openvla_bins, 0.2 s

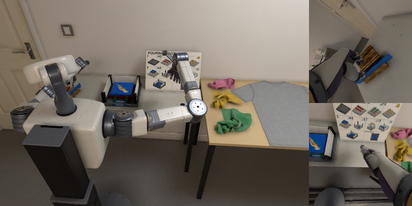R 74 -120 1366, -49 78 39, 38 -21 90, 28, tips 55 104 74, 27 140 101, 4 153 102, -18 145 98, -40 123 85. L -624 -142 1632, -15 85 51, 91 31 -27, 26, tips 15 -27 124, 24 -68 126, 7 -67 125, -10 -40 66, -22 -39 59. Base. Camera 1846, -1 -76 -65

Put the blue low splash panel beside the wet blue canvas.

128 128 128 128 128 128 76 128 128 128 128 128 128 128 128 128 128 128 128 128 128 128 126 136 129 123 116 124 68 128 128 128 128 128 128 128 128 128 128 128 128 128 128 128 128 128 128
